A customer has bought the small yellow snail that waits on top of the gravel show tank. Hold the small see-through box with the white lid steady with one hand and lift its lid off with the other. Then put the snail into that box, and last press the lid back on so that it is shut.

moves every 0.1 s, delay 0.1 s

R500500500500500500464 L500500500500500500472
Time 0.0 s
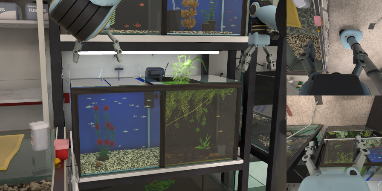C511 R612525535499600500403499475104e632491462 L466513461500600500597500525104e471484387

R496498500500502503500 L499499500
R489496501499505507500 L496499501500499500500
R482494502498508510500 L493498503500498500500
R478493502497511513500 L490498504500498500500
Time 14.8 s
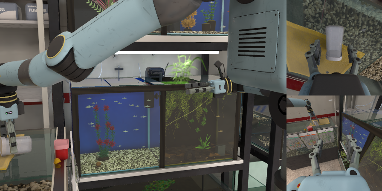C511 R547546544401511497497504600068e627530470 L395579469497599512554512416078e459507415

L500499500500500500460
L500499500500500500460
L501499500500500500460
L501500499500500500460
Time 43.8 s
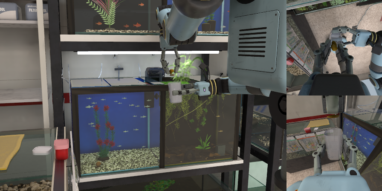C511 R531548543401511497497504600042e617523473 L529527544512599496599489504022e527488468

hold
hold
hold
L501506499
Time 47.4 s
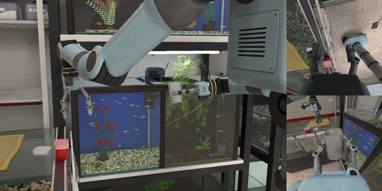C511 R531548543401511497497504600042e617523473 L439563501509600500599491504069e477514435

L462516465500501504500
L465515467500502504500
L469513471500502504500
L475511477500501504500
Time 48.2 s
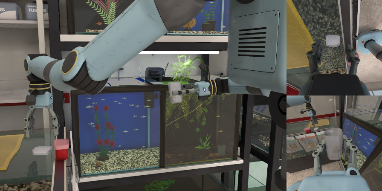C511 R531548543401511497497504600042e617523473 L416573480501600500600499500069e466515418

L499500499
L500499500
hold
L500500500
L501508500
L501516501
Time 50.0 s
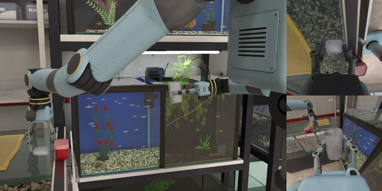C511 R531548543401511497497504600042e617523473 L416585480500600500600500500049e468516421

hold
L500498500
L500490500
L501480501
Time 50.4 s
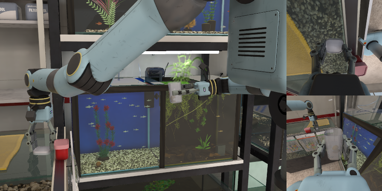C511 R531548543401511497497504600042e617523473 L416584480500600500600500499048e468516421

L508471507500500499500
L517466515500499498500
L527467525500498497500
L533472531500498495500
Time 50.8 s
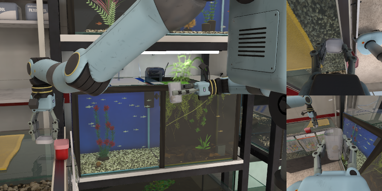C511 R531548543401511497497504600042e617523473 L419574483501600501600499500048e468516420

L538477534500498495500
L539479535500498495500
L540481535500498496500
L540481534500498496500
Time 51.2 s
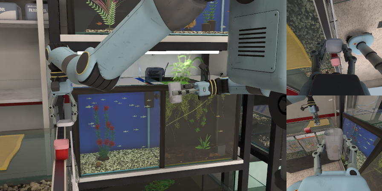C511 R531548543401511497497504600042e617523473 L434564496507600501600493503048e473515429

L541481533500499496500
L542481532500499496500
L543482531499499497500
L543482530499500498500
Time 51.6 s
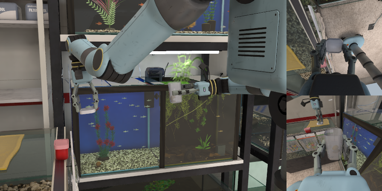C511 R531548543401511497497504600042e617523473 L450556510512599501599488505048e482512441

L543482529500500498500
L544481528500500498500
L545481526499500498500
L546481526499500498500
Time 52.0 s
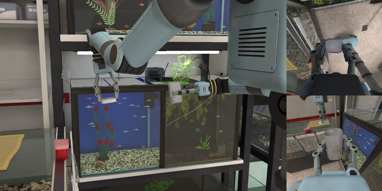C511 R531548543401511497497504600042e617523473 L469549522515599499599485506048e492508451

L546481524
L546481522
L547481521500501500500
L548480519499501500500
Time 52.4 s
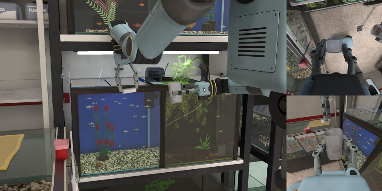C511 R531548543401511497497504600042e617523473 L488541532517599498598483506048e502501459

L548479518499501500500
L548480515500501501500
L547481513500501502500
L545482510500501502500
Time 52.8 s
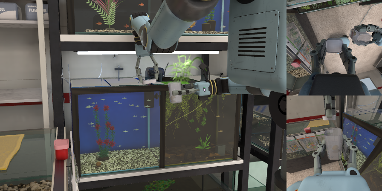C511 R531548543401511497497504600042e617523473 L508533540516599497599485505048e514494465

L540484508
L535488505500501501500
L528494503500501501500
L521501502500500502500
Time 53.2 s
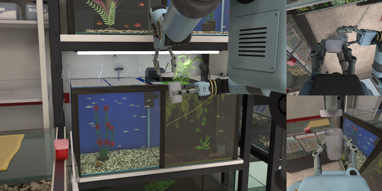C511 R531548543401511497497504600042e617523473 L525527543513599496599487504048e524488468

L512507500500500501500
L505508499
L501505499
hold
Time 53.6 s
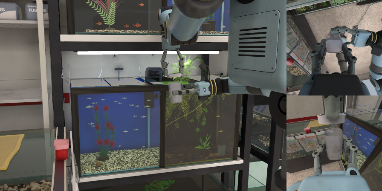C511 R531548543401511497497504600042e617523473 L531529544511599496599489503048e528489468

hold
L501506501
L501513501
L501515500
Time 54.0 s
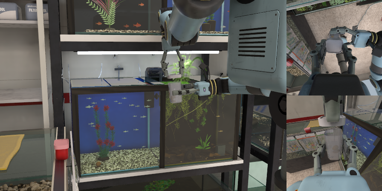C511 R531548543401511497497504600042e617523473 L531530544512599496599489503048e528489468

L501513499
L502510499
L502509499
L502510498
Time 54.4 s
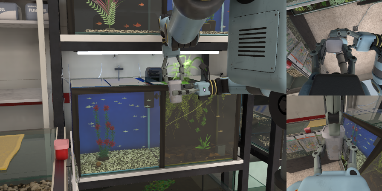C511 R531548543401512497497504600042e617523473 L531536544512599496599489503048e528491467

L502513496
L502516496
L503518495
L503517496
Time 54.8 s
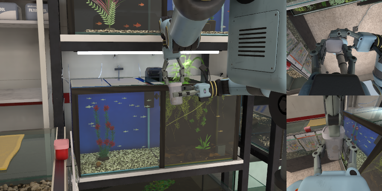C511 R532550543401513497497505600042e617524473 L532538544512599497599488503048e529493467

hold
L501507498
L499499500
L498493501
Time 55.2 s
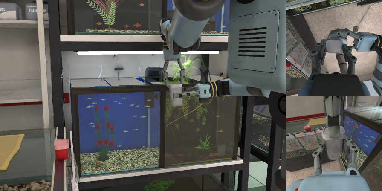C511 R532550543401513497497505600042e617524473 L532539544511599497599489503048e529493467

L498491501
L499494500
hold
hold
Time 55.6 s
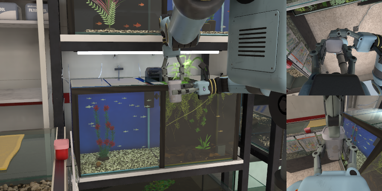C511 R531547543401512497497504600042e617523473 L531535544511599497599489503048e529491468

R501502499500500501535 L500498500
L500498500
hold
hold
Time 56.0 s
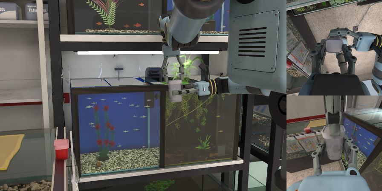C511 R531548543401512496497505600054e617523473 L531535544512599496599489503048e528490468

hold
hold
R507498500
R520497500
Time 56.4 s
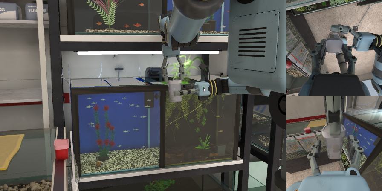C511 R531548543401511497497504600077e617523473 L531535544512599496599488503048e528490468

R532496501 L496500499500499500500
R540495500 L487500498499498500500
R540495501 L473502495499495499500
R535496501 L460503493500493498500
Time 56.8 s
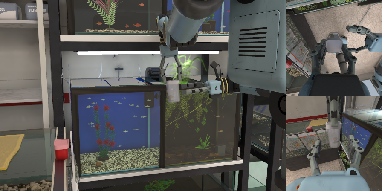C511 R545546544401512497497504600077e624528470 L528535544512599496599488505048e527490468

R526496500 L452504490500492498500
R519498500 L448504488499492499500
R512498500 L447504486499491500500
L447505483499491500500
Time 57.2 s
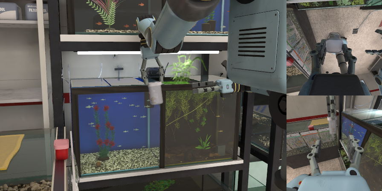C511 R555545544401511497497504600077e631532469 L508537540515599497598486517048e516495465

L447505481499491500500
L448504480499492500500
L449504479499492500500
L450504477500492501500
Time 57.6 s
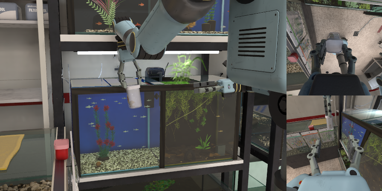C511 R556545544401511496497504600077e632532469 L486539533515599498595486529048e503499461

L450505475500492501500
L451504474500493502500
L452504473499493502500
L453504471499493502500
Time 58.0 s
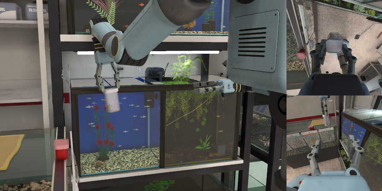C511 R556545544401511496497504600077e632532469 L465541523514599499591488539048e491503453

L453504469500493502500
L453504468500493503500
L454505467500494503500
L456504467499494504500
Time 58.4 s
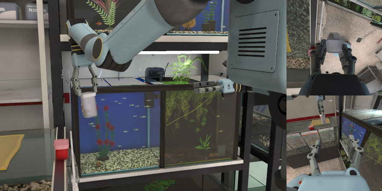C511 R556545544401511496497504600077e632532469 L445543510511599500587491549048e480505444

L457504466499494504500
L457504465500494504500
L460506464500494504500
L463508464499495504500
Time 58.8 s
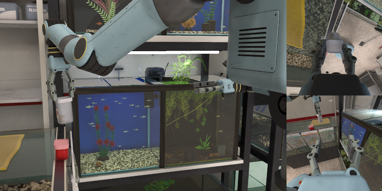C511 R556545544401511496497504600077e632532469 L427545496506600501583495556048e470506434

L468512469499496504500
L474517474499497503500
L482522482500498503500
L490525490500498502500
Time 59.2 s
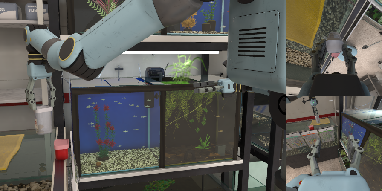C511 R556545544401511496497504600077e632532469 L414551484501600500580500560048e464508424

L497525496
L500521499
L501516500
L501511500
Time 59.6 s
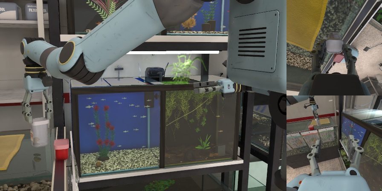C511 R556545544401511496497504600077e632532469 L413561482500600499579500561048e464510422

L500506500500500500523
hold
hold
hold
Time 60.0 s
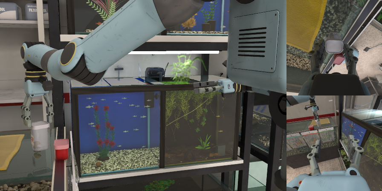C511 R556545544401511496497504600078e632532469 L413563482500600499579500561064e465510422

hold
hold
L500495499
L500487499
L500478500
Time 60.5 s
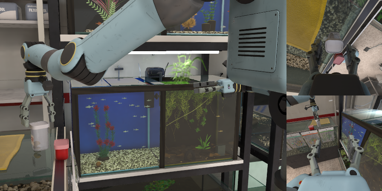C511 R556545544401511496497504600078e632532469 L413563482500600499579500561071e464510422

L501469500
L501468500
L500472500
L500482500
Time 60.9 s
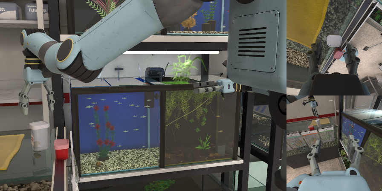C511 R556545544401511496497504600078e632532469 L413552482500600500579501561071e463508421

L500491499
hold
hold
hold
